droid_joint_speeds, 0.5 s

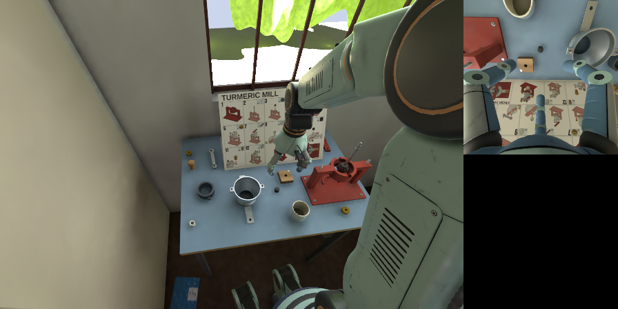R joints 17 7 119 4 45 -68, 360 -113 152, 0 0 -100, 67 74 0, 84, tips 0 -52 147, 42 24 147, -42 24 147. Torso joints 192. Base. Camera 49 183 676, 60 -23 -77, -35 -94 0

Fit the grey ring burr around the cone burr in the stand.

[-0.63, 0.15, -0.11, -0.17, -0.06, 0.30, 0.45, 0.000, -0.001, 0.000, -0.001, 0.001, 0.000, 0.001, 0.001, 0.000, 0.000, 0.000, 0.000, 0.000]
